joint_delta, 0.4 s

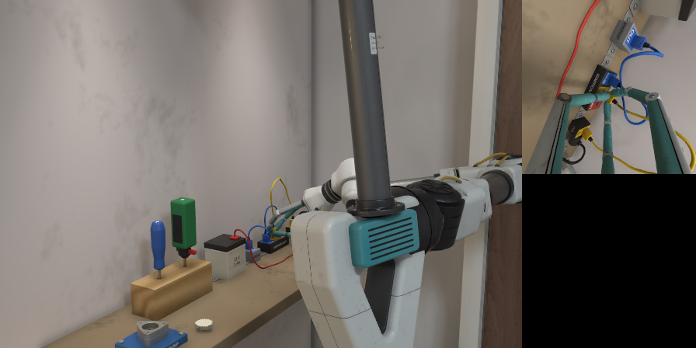R joints 111 86 -113 126 53 -34 42, 674 -358 50, 76 26 -60, 59 14 80, 9, tips 0 -5 196, 12 4 198, -14 4 199. Torso joints 230. Base. Camera -611 755 590, 75 -62 -22, -64 -77 -2

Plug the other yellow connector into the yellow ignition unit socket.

R499488501490506497499491t500507497i482492493m519493493 B500500500
